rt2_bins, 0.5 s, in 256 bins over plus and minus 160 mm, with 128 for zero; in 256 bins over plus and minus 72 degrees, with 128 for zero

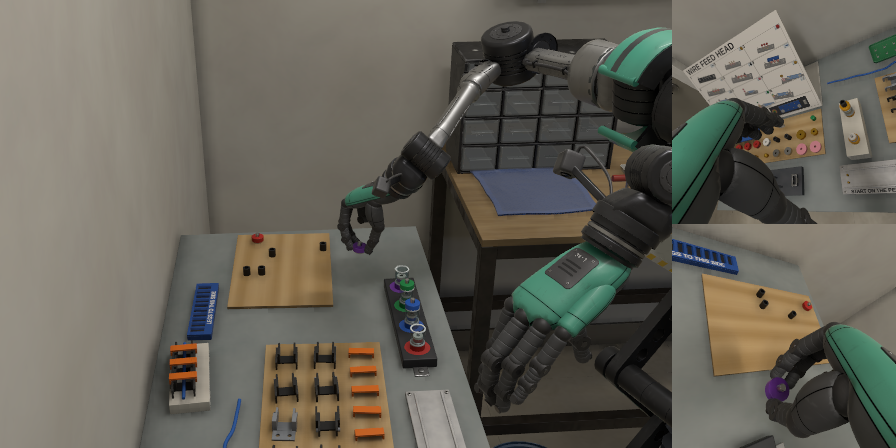R 423 -441 111, 4 -2 -100, 47 -88 3, 17, tips 15 31 124, 24 63 126, 6 62 125, -10 42 56, -22 42 51. L 564 191 321, 0 0 -100, -100 0 0, 96, tips 15 12 123, 21 -106 124, 4 -106 125, -13 -107 122, -28 -104 102. Base. Camera 1029 693 827, -39 -79 -47, -90 44 0

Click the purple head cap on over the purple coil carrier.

0 80 146 107 127 127 128 251 128 128 128 128 128 128 128 128 128 128 128 128 128 128 128 128 128 128 128 128 128 0 128 128 128 128 128 128 128 128 128 128 128 128 128 128 128 128 128 128
